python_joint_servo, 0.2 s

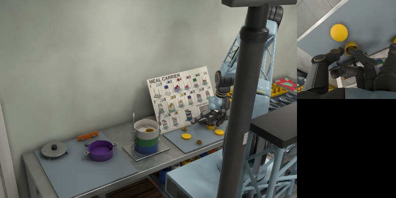R joints 53 46 17 106 -19 26 -79, 588 -419 46, 11 -1 -99, 58 81 6, 12, tips 0 -19 176, 30 123 158, 0 16 178, -30 -25 119. Torso joints 554. Base. Camera -506 774 972, 74 -51 -45, -56 -83 2
arm.servo_j([0.920, 0.799, 0.290, 1.844, -0.326, 0.446, -1.380])
arm.gripper.move(0.012)
arm.move_thumb(0.000, -0.019, 0.176)
arm.move_index(0.030, 0.123, 0.158)
arm.move_middle(0.000, 0.016, 0.178)
arm.move_ring(-0.030, -0.025, 0.119)
torso.move(0.554)
base.move(0.000, 0.000, 0.000)

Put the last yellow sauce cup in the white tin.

arm.servo_j([0.915, 0.810, 0.284, 1.844, -0.331, 0.432, -1.377])
arm.move_index(0.030, 0.122, 0.159)
arm.move_middle(0.000, 0.017, 0.179)
